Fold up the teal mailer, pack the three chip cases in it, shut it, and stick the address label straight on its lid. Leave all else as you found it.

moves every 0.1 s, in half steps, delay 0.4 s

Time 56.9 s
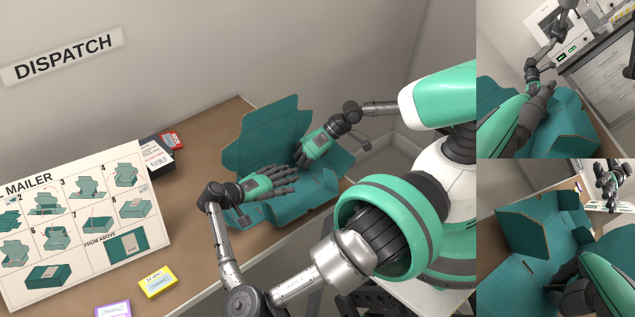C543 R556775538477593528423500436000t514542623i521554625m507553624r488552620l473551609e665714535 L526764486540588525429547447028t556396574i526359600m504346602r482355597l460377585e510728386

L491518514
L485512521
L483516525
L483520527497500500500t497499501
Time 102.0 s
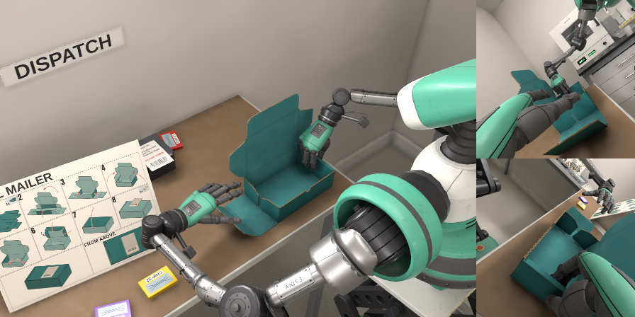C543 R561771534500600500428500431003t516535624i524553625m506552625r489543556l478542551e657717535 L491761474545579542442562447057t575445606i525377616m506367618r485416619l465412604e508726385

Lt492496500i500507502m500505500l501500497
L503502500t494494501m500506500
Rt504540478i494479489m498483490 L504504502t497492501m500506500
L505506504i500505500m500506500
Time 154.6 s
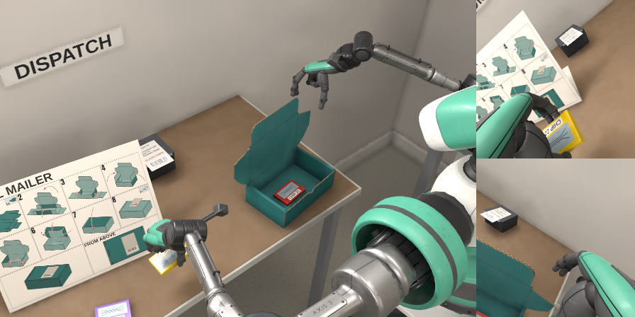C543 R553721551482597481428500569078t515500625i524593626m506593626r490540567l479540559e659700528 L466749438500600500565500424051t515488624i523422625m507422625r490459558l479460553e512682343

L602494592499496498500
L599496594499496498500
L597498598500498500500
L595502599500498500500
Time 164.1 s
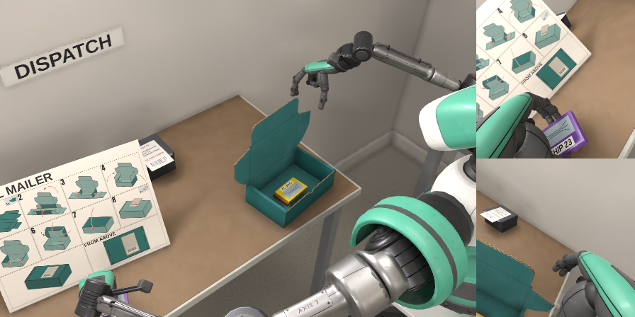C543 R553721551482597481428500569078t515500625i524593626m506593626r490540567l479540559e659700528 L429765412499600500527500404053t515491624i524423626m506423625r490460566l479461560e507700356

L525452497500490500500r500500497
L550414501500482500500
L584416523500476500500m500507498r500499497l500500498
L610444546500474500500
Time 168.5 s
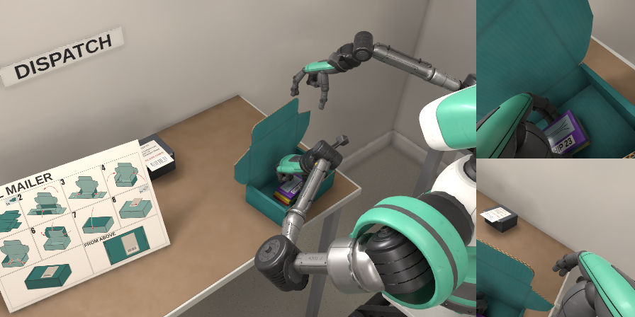C543 R553721551482597481428500569078t515500625i524593626m506593626r490540567l479540559e659700528 L542770512500600500572500430051t515490625i523423625m506424625r490457556l478458551e527730416

L500500500498498501500t500507500i500490500m500490500r500500503l500501503
Lt500510500i500487500m500486500r500501504
L500498500500500500500t500507500r500502507l501502506
Lt499502500
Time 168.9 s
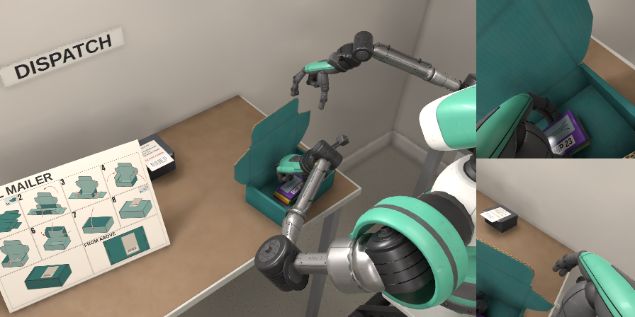C543 R553721551482597481428500569078t515500625i524593626m506593626r490540567l479540559e659700528 L542770512500600500572500430056t516492625i524421626m506421625r490457556l478458551e527730416

Lr500500504l500500503
Lr500500502l500500502
Lr500500502l500500502
L502496499l501501502
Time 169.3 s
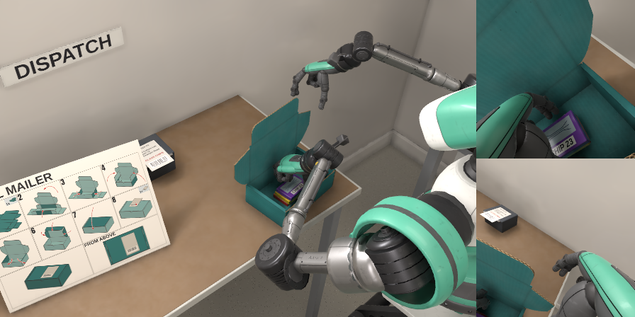C543 R553721551482597481428500569078t515500625i524593626m506593626r490540567l479540559e659700528 L542770512500600500572500431077t516501625i524409626m506408626r490459560l478460554e527730417

L502484499r500500502
L500466500r500501501
L498436497
L498402491502500499500
L491386474503500498500e472470498
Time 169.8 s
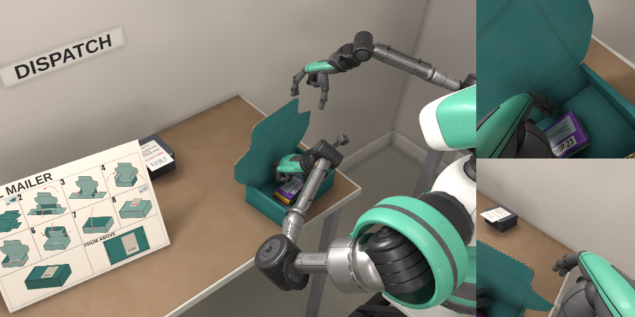C543 R553721551482597481428500569078t515500625i524593626m506593626r490540567l479540559e659700528 L542770512500600500572500431078t515500625i524407626m506407625r490459565l478461559e527730417

L479390448507500492500e460474472
L464402424511500487500e452484441
L452416411512500486500
L439422413514500485500
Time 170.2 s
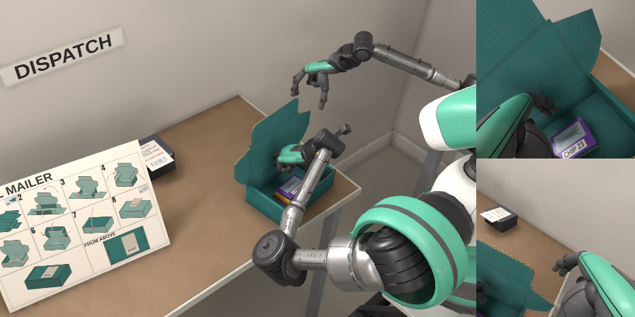C543 R553721551482597481428500569078t515500625i524593626m506593626r490540567l479540559e659700528 L542757511500600501572500431078t515500625i524407626m506407625r490460566l479461559e525727418

L427422424514500485500
L414430454511500487500
L400440492508500491500
L395462532507500492500
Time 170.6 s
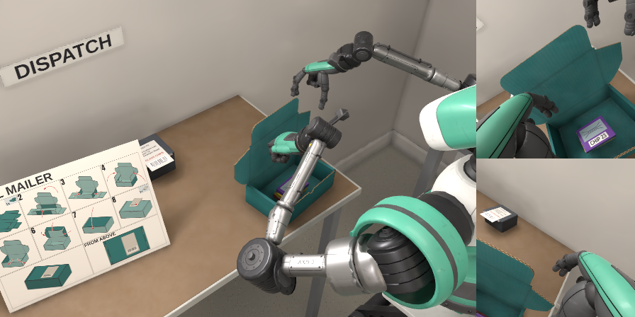C543 R553721551482596481428500569078t515500625i524593626m506593626r490540567l479540559e659700528 L536736498507599508572500431078t515500625i524407626m506407625r490460566l479461559e516723407

L400492563
L427510563
L466510535
hold
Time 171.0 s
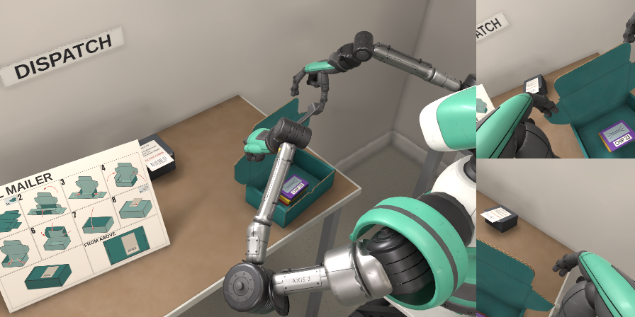C543 R553721551482597481428500569078t515500625i524593626m506593626r490540567l479540559e659700528 L521722488515597516572500431078t515500625i524407626m506407625r490460566l479461559e509719394

hold
hold
L500500500
hold
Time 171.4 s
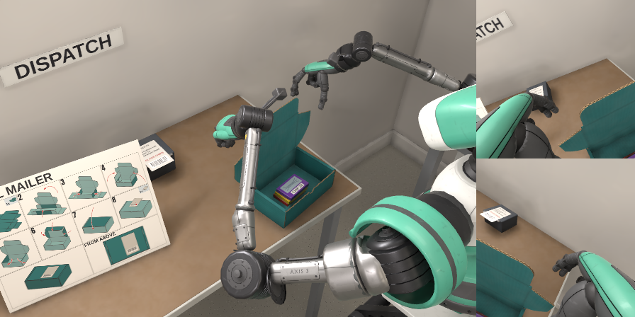C543 R553721551482597481428500569078t515500625i524593626m506593626r490540567l479540559e659700528 L503720499519597518572499431078t515500625i524407626m506407625r490460566l479461559e509717400

L500500503
hold
L500500500
hold
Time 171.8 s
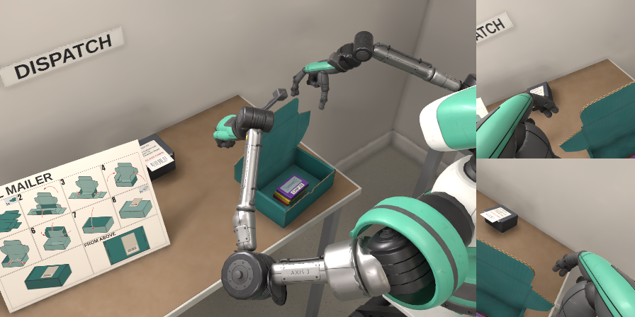C543 R553721551482597481428500569078t515500625i524593626m506593626r490540567l479540559e659700528 L503720498518597519572500431078t515500625i524407626m506407625r490460566l479461559e509717399

hold
Li500499500
Lt500503500i499496500m500498500r500501505l500500501
Lt500507499i498491499m499494500r499498527l501502514
Lt500511499i498489499m498490500r496471551l499490538
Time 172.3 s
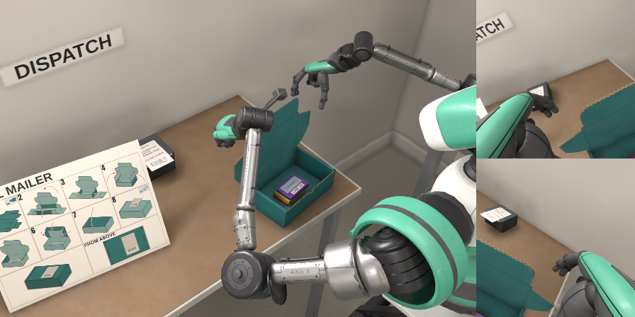C543 R553721551482597481428500569078t515500625i524593626m506593626r490540567l479540559e659700528 L503720499518597519572500431078t515500625i524407626m506407625r490460566l479461559e509717400

Lt500510499i498491499m498489500r497444550l494458547
Lr499441530l492438530
Lr500457507l494447508
Lr501483498l498470494
Lr500491498l500489495
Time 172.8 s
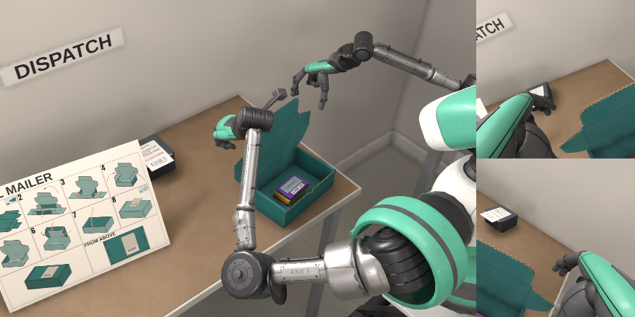C543 R553721551482597481428500569078t515500625i524593626m506593626r490540567l479540559e659700528 L503721499518597519572500431091t515506624i522399625m505401626r489459593l480464575e509717400

Ll500495497
Rt500498500i499503500m500502500r500499501
Rt500494500i498507500m499505500r500499517l501497508
Rt500490499i498508500m498510500r498518545l500503531
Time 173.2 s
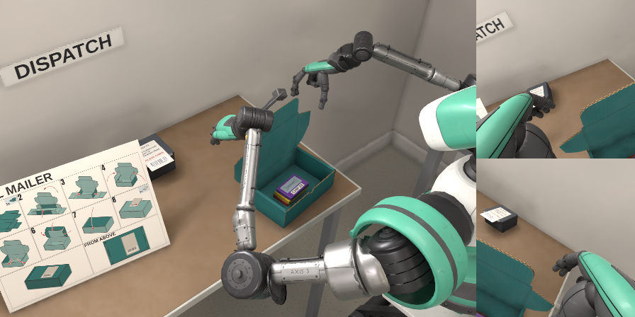C543 R553721551482597481428500569078t515500625i524593626m506593626r490540567l479540559e659700528 L503721499518597519572500431096t515512623i521394624m504394626r488397622l472399604e509717400

Rt500490499i498508499m498511500r495550553l496530547
Ri499506498m499509499r497560538l492561536
Rr500547513l492557515
Rr502524500l498538496
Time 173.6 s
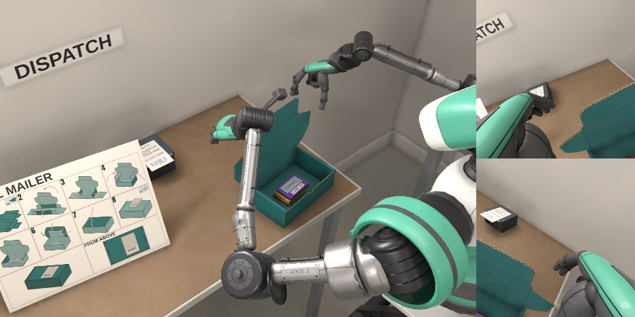C543 R553721551482597481428500569086t515496625i523598626m506596626r490538576l479537564e659700528 L503721499518597519572500431096t515512623i521394624m504394626r488393621l472399604e509717400

Ri500503499r501512498l500513495
Rt500504501i500501499m500498500r500503498l501496502 Lt500496501i500503501m500501500r500502500l500502501
R500502500t500512501i500496500m500493500r500494499l501482505 L501502502t500488502i500511502m500507500r500507500l500506503
R499506498t500517501i500490500m500487500r500489500l500496502 L501508502t500483501i500516501m500512500r500512500l500511505
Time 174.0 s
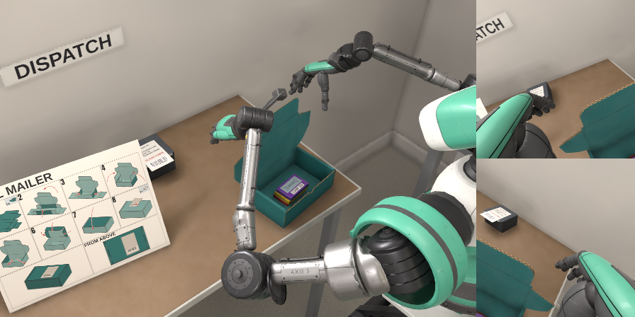C543 R553721551482597481428500569096t515489623i521603625m504606625r487595624l472589608e659700528 L503721499518597519572500431096t515512623i521394624m504394626r488393621l472398604e509717400

R497510500t500515500m500487500r500488500l500497501 L502512503t500485501m500511500r500512500l500512504
R497510500t500513500i500496498m500487500r500488500l500498501 L502512503t500489500i500509499m500511500r500512500l500512502
R499510498t500514500i500494499m500488500r500489500l501488502 L502510503t500489500i500510500m500512500r500512500l500511501
R499510498t500514501i500489500m500488501r500488500l500484501 L501510502t500487500i500512500m500512500r500512500l500511500
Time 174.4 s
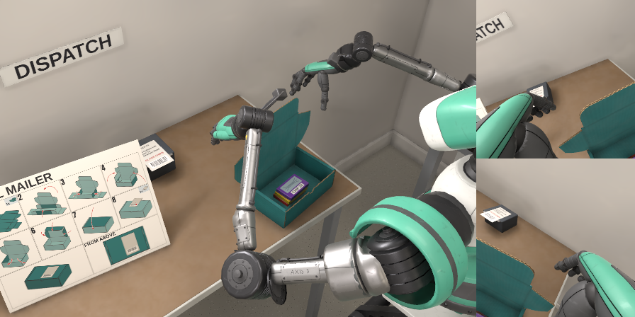C543 R553721551482597481428500569090t515495624i521597627m504602625r488600622l472589608e659700528 L503721499518597519572500431091t515505624i521401626m504398625r488398621l473403606e509717400

R499510498499500498500t500512500i500488500m500488500r500488500l500488500 L501510502499500498500t500488500i500512500m500512500r500512500l500510500
R499510498t500508500i500488500m500488500r500488500l500492500 L501512504t500490500i500512500m500512500r500512500l500503500
R498510497t500502500i500488500m500489500r500495500l500496500 L501510504t500497500i500505500m500512500r500511500l500503500e499498498
R498510497t500501500i500495500m500495500r500495500 L502510503t500498500i500505500m500506500r500505500l500502500
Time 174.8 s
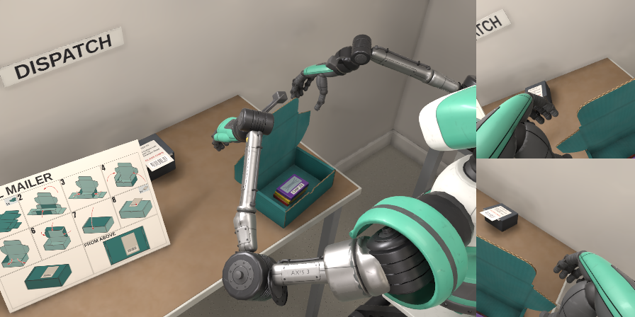C543 R552723551482597481428500569064t515511624i521591625m504588625r488587622l472587609e659701527 L504723500518597518572500431064t515491625i521414625m504410626r488411621l473417609e510718400

R498510497500502500500t500501500i500495500m500497500r500497500 L501510502t500501500i500501500m500501500r500503500
R499510498t500504499 L502512503t501491498i500506499m500501499r500501500
R499506498t500499500i500499500 L501508502t500497500i500501500m500502500
Rt500503500i500498500m500499500 Lt501493498i500504499m500503499
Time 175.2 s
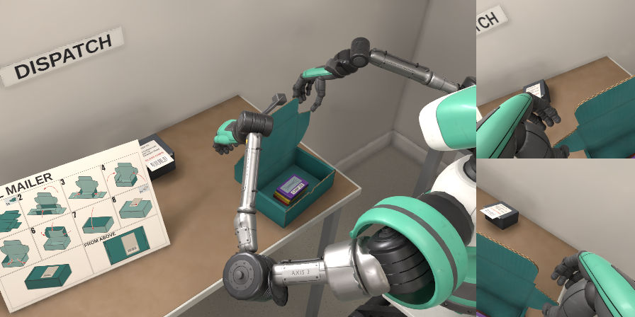C543 R552726550483597480428501569036t515522624i521574626m504572625r488574622l472573609e659702527 L504726500519597518572499431036t515479625i521428625m504427626r488428622l472425610e510718400

R500500500t501510498i500494499m500497499 L500500500t500502500i500498500m500501500
R500500500t501500500i500499500m499500500 Lt500502500
Rt500498500
Lt500502501
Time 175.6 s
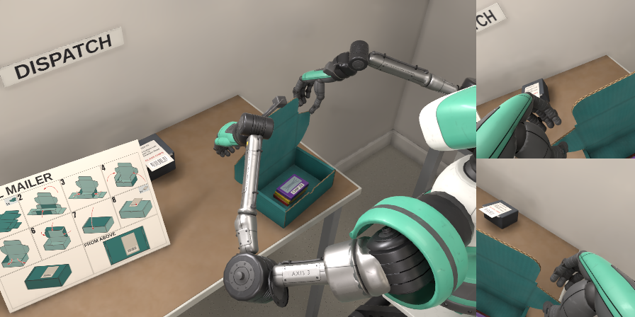C543 R552728550483597481428501570032t515524624i521571626m505570625r488571622l472572609e659703527 L504728501518597518572499431029t515474624i521432625m504429625r488429621l472427610e510719399

Ri500501500
R502498499 L502498499
hold
hold
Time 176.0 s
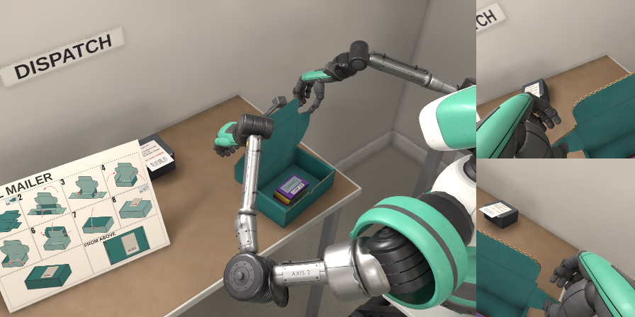C543 R552728550483597481428501570029t515525624i521570625m504570625r488571622l472572609e659703527 L504728501518597518572499431031t515476624i521430625m504430625r488429621l472427610e510719399

R498514497i500499500m500499500r500499500l500499500 L503512500t500499500r500501500
R495528494t500504500i500495500m500495500r500495500l500495500 L505526504t500495500i500503500m500504500r500505500l500504500
R494534492 L506534505
R494530495i500495500m500495500r500495500l500495500 L505532506t500495500i500503500m500504500r500505500l500505500
R495520496t500503500i500495500m500495500r500495500l500494500 L504520505500502500500t500495500i500503500m500504500r500505500l500505500
Rt500503500i500495500m500495500r500495500 Lt500496500i500503500m500504500r500505500l500506500
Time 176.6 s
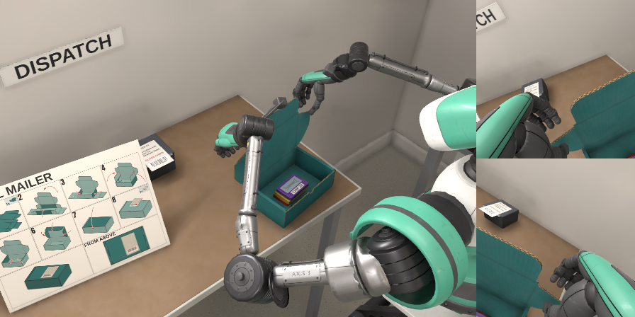C543 R551730550483597481428501570030t515524624i521570625m504570625r488570622l472572609e659703527 L505730501518597518572499431031t515476624i521430625m504430625r488430621l472427610e510719399

Ri500495500m500495500r500495500l501494500 L502498499500500500500t500496500i500503500m500504500r500505500l500506500
R502498499499502498500t500503500i500495500m500495500r500495500l501494500 L502498499500498500500t500496500i500503500m500504500r500505500l500506500
R503498498498508497500t500503500i500495500m500495500r500495500l500494500 L502498499499490498500t500496500i500503500m500504500r500505500l500506500
R505500496498518497500t500503500i500495500m500495500r500495500l500495500 L503500498498480497500t500496500i500503500m500505500r500505500l500506500
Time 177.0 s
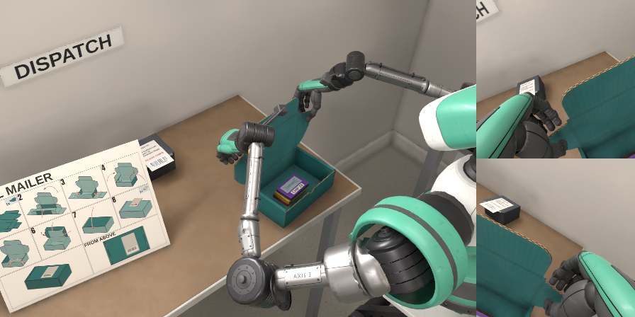C543 R550735549483597480428501569020t515529624i521563625m504563625r488564622l472565609e659706526 L505735502519597518572499430020t515470624i521434625m504435625r488436622l472434610e512722398

R508500491499534498500t500504500i500494500m500494500r500494500l500495500 L508500491498468497500t500495500i500504500m500505500r500505500l500506500
R514502485499546498500t500504501i500494500m500494500r500494500l500496500 L517500485499456498500t499495500m500505500r500505500l501505500
R517502480498550501500t499504501r500499500 L523500483500450497500t499500500i500504500m500505500r500501500
R516504478498550501500t500501500i500498499m501499499r500498499l500497500 L523502483502448499500i500504500m500505500r500500499
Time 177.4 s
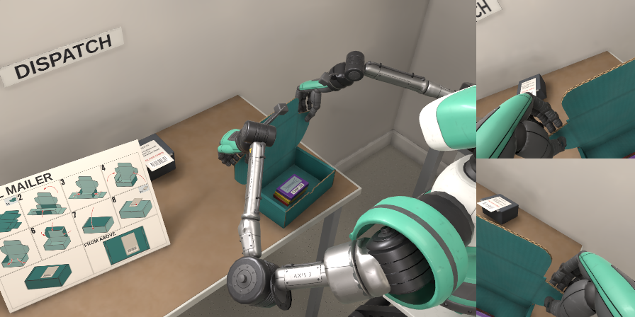C543 R551735548483597480430503571011t515531624i521558626m504558626r488559622l472559609e658705526 L506735502519597518574498433013t515466624i521437625m504439625r488442622l472440610e512722399

R513506478497546502500t502517493i499491496m501495497r500496498l500495500 L521504487503452498500t501500499i500504500m500504500
R512506479498542504500t505532484i498484492m501491495r501493497e490506497 L520506490505458496500i500504500m499500500
R512506479496540505500t507542476i498480489m501488494r501491496e490506497 L523506491505460496500i500504500
R509506478496540505500t507539477m501488493 L525506489505460496500i500504500
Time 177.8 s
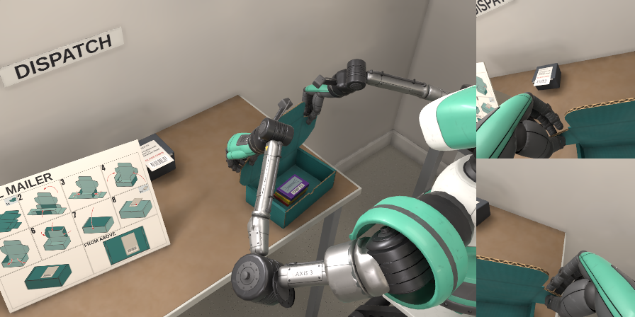C543 R553735546477596486458503591003t515534625i521551626m503552626r488555623l472553609e659707526 L509735499514596523592496461006t514465625i521442625m504446625r487443623l473447610e514724402

R509508478496540505500t507539477i496479489m501487493 L523508491506460498500t502491498i500503499m501504499l500502500e518512521
R511508477496540508500i497478488 L523508491508460497500t503475490i499510495m501509496r501505498e509502518
R509512476491542512500 L524510492513458491500t505462480i499517490m501513493r501507497e473464507
R510516473486544515500 L526512491518456487500t506460476i499519489m501514492r501507497l501501499e450436499
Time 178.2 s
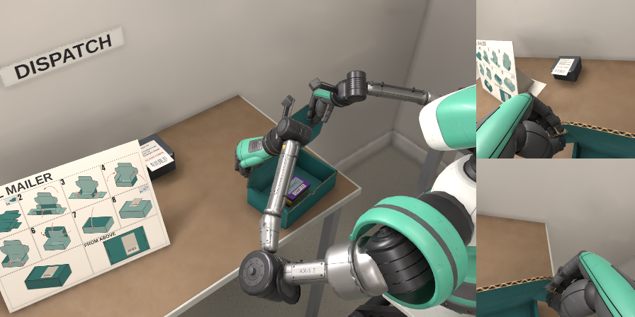C543 R556736542471595491484504599000t515537624i523548624m504552625r487554622l472549610e657708525 L512736497508595530599496488004t514465625i521446625m504446626r487442622l473447610e518727406

R510518473486544518500 L523514488521454487500t506462477m502515492l501501499e452432498
R512520472484544519500 L523516488521456485500r501504499e467446502
R509524471484542522500i497477487m500488494r501496499 L523520488521458485500e481468501
R509526471484542522500 L523522488524458485500r500501500e494488502
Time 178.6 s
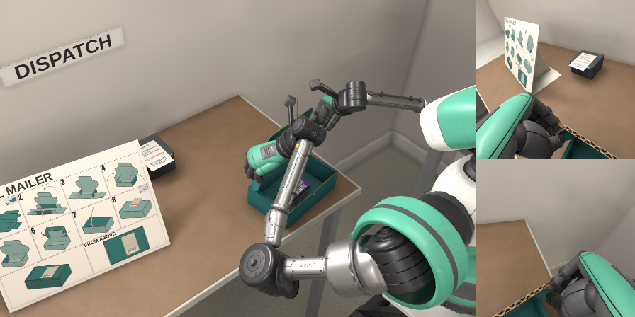C543 R558737538460592499518509598000t515538623i521549625m505551625r487552621l472549609e654712524 L517737495500592539597491521000t514461623i520449624m503446626r488444621l472450609e518726409

R506528471484540522500 L523524491524458485500e501500502
R504530472488536524500 L520526493525462487500e508514497
R508540474505518526500 L521536487526480505500e516542478
R515550477526498528500 L520546480529500526500e524562458
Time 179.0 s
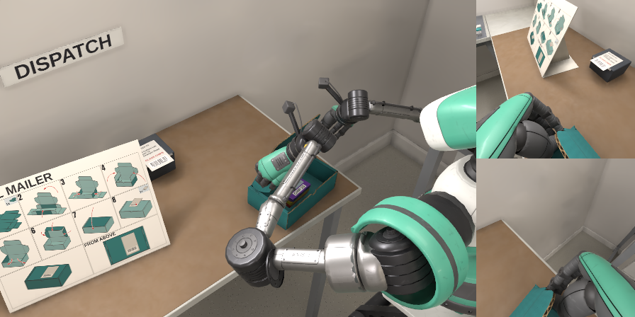C543 R561739534446584506546523586000t515537624i521549625m505551625r488551621l472549609e654718521 L522739493492585553585478548000t514461623i520449624m501447625r488447620l473450609e510714409

R518554477536488528500 L519548479527510537500t506461477i499518491r501503499l500500501e525564447
R516550481535488524500e570518474 L515544484524510537500e525554449
R506534488521490515500e542514479 L508530491517508523500e518534467
hold
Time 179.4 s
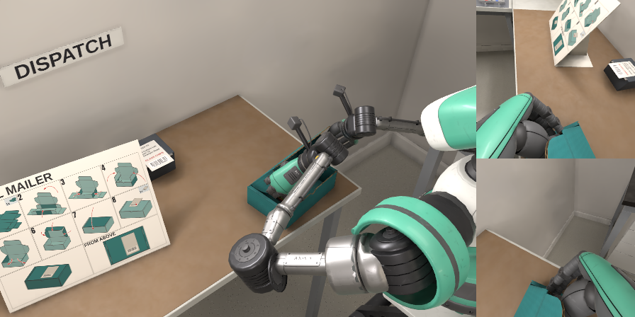C543 R563744529433572519557533576000t515537624i522549625m505551626r488551621l472549609e657724516 L526744490479572566574468559000t514461624i520449623m501447626r488447621l473450609e512718408

R494510499
R494510499 L498502504499502498500
Rt508541477
Rt506536482i497481490m499489494 Lt504462478i498517491
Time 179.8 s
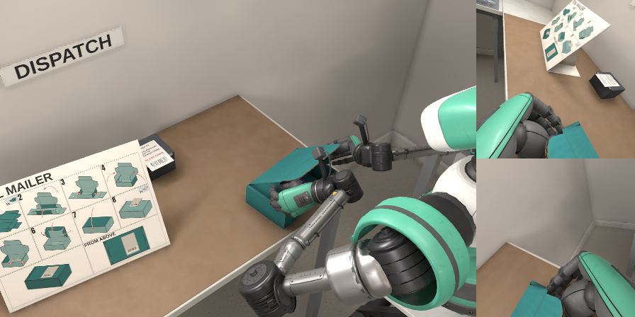C543 R566749526422555529548523585000t515537624i522549625m505551626r488551622l472549609e671727512 L528750487469556577583477551000t515461624i522449624m501447625r488448620l473450610e517728399

Rt502516494i499492496m500495497r500499499 Lt502469484i498513494m504512493r500501500
R498508497t499500500i500501500m501500500r500501500e504508492 Lt501476489i499509496m504510494r499500500
R499506498t500499500m502501500r500502500l500501500e506512488 Lt500483493i500506498m502508496r500499500
R500502497t500499499i500502500m501502500r500503500l500503500e506510488 Lt499487496i499504499m499506498
R512494493t500499499i500502500m501503500r500503500l500504500e512502493 Lt499489496i499503499m499505498
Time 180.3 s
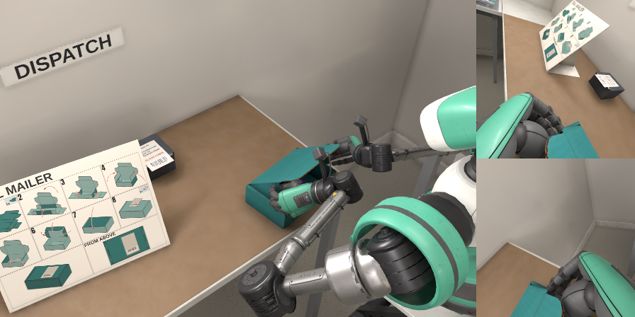C543 R566749526422555530548523585000t515537624i522548625m505551626r488551622l472549609e671728512 L528750487468556576583478551000t515461624i522449624m501447625r488448620l473450610e517729399

R526482488t500496500i500505500m501505500r500505500l500505500e524492499 Lt499491497i499502499r500499501
R540480498t500490500i500515500m500513499r500512500l499515501e538480504 Lt499491497
R548480515t500484500i499518500m499516500r500511500l500519500e549468506 Lt499492498
R548492542t500480499i499520500m499517500r500514500l500522500e558456507 Li500501500m500504498
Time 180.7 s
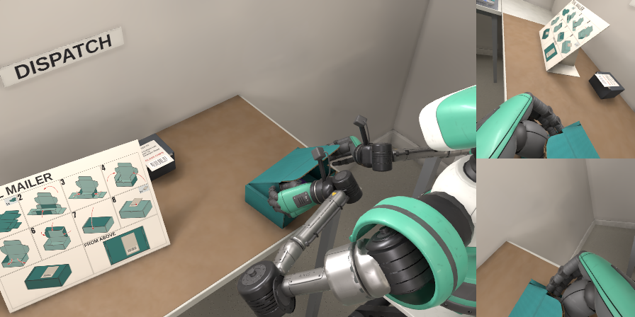C543 R566750526422556528548523585003t515534624i522551625m505553626r488552621l472549609e672729510 L528750488469556576583477551000t515462624i521448624m504447625r488447621l473450610e517729398

R543500565t500482500i499518500m499517500r500515501l500518500e560446508 Lt499492497
R527492582506486491500t500484500i500518500m499518500r500520501l499520499e549436513
R507472584515468477500t500486501i500518501m499519500r500523500l501515498e535432521 Lt499493498
R484456563520454466500t500485500i500518500m499519500r500521499l502514496 Li500501500
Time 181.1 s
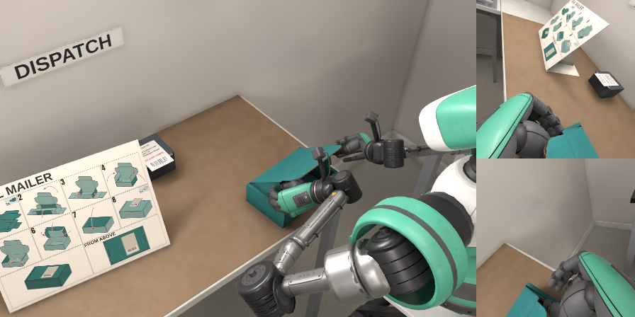C543 R573746525422556528547524585018t515527624i522560625m506561625r488560621l471559610e680726511 L528750488469556577583477550000t515463624i520448624m504447625r488446621l473450610e517729398

R469452535523448461500t500484499i500515500m500519500r500517499l502513495
R458454514525444459500i500511500m500515500r500514500l500511495
R451456501525442459500i500507500r500510500l500507497
R446456490525442459500i500505499l499505497
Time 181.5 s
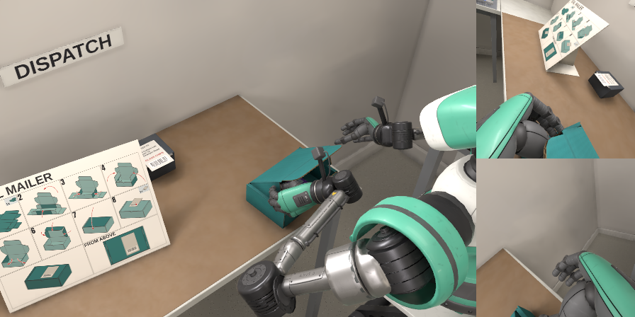C543 R579744541424561522538515591067t515504624i521586625m504586626r488584622l471588609e690713514 L528750488469557577583477550000t514463624i520448624m504447625r488446622l473450610e517728398

R443456483526442461500
R438458469526442461500e432486530
R434460457525444459500e420484529
R429466438526446461500e406486524
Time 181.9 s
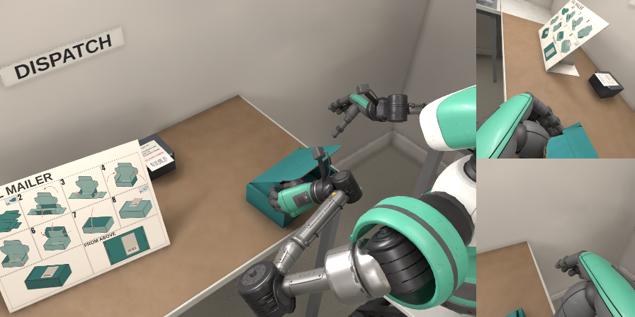C543 R572735545439579506501493600096t515488623i521603625m504606626r488605622l472601604e686707518 L528750488469557577583477550001t514463625i521448625m504447625r488446622l473450610e517728398

R428472419524450465500
R443492403517462473500
R463510398510478483500
R481514427505490494500
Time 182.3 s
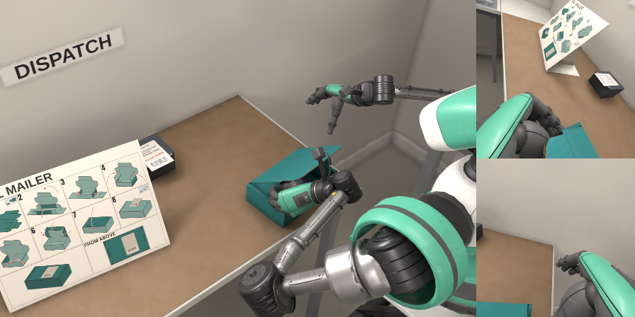C543 R560727539464593502457481588096t515488623i521606624m504607626r488607622l472604602e671705524 L528750488469557577583477550000t514463624i521448625m504447625r488446622l473450610e517729398

hold
R500502497
hold
hold
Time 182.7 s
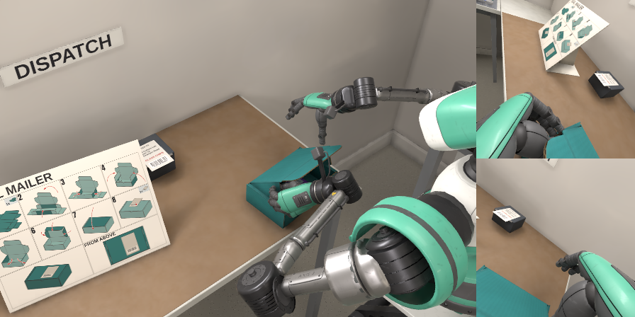C543 R548725520482598507431483570096t515488623i521606624m504607626r488607622l472604602e652705526 L528750488470557577583477550001t514463625i521448625m504447625r488446622l473450610e517728398

hold
R508508494500504500500 Lt500496499m500502500
R516516488500508500500 Lt500499500i500501500m500501500
R513514491 L502500499t500501500i500499500m500499500r500499500l500499500
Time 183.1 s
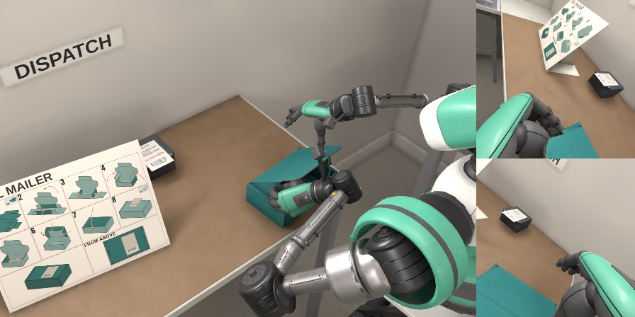C543 R547726516482598507430482569096t515488623i521606624m504607626r488607622l472604602e650706526 L528750488469557577583477550001t514463625i521448625m504447625r488446622l473450610e517728398

L502500499t500501500i500498500m500498500r500498500l500498500e508512494
L502498499t500502500i500497500m500498500r500497500l500497500e511516492
L504494495t500502500i500496500m500497500r500497500l500496500e510514490
L507486482t500507499i500492500m500491499r500492500l499490500e511514485
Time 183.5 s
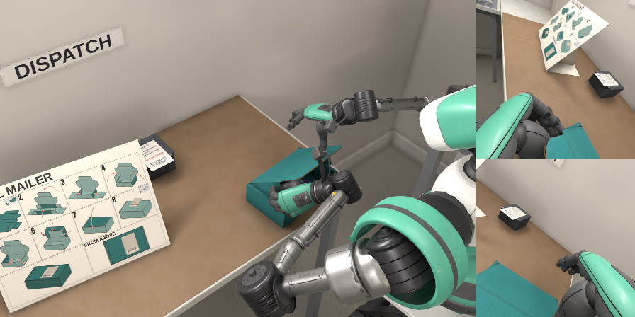C543 R549728514482598508432482571096t515488623i521606624m504607626r488607622l472604602e651707525 L528750488469557577583477550002t514464625i521448625m504447626r488446622l473450610e517728398

L509478469t500511499i500487500m500486499r500491500l500483500e511518475
L501478457t501515500i500483501m500486500r500486500l500480500e509516461
L483482453t501517500i500481501m500484500r500484500l501478500e505512446
L454494454t501518500i500481500m500482500r500480500l500479500e504508425
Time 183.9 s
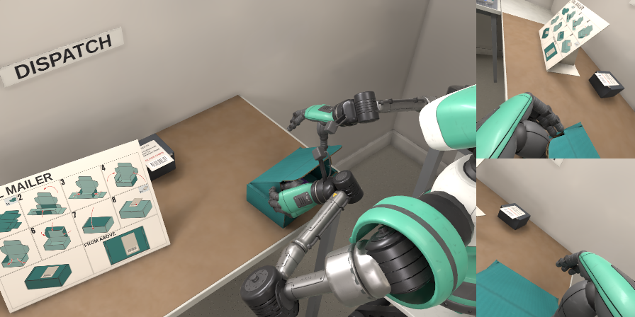C543 R549728515483598508432482571096t515488623i521606624m504607626r488607622l472604602e651707525 L529750487470557577583477550007t514466625i521444625m504444626r488443622l473447610e519731397

L429504458498502501500t500519500i500481500m500481500r500484501l500482498e507504408
L416498473492520509500t500519500i500482500m500480500r500482500l500485496e493482403
L414486494486542518500t500518499i500482500m501481500r500484499l501489496e468446409
L430482509481556524500t500515498i500487499m501483500r500484499l499486494e453422423
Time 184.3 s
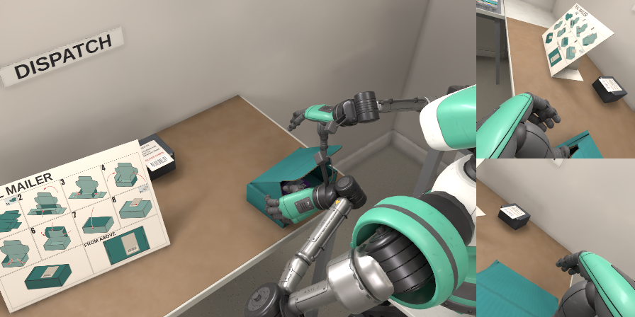C543 R550728514483598508432482571096t515488623i521606624m504607626r488607622l472604602e651707525 L528746479470557577583477550037t515480625i521428626m504428625r488429622l473426610e520734389

L447486519478562528500i500491499e456414440
L461488524477564529500i500496499r500493500l499493496
L468490528477566529500r500495500
L475492531477566527500
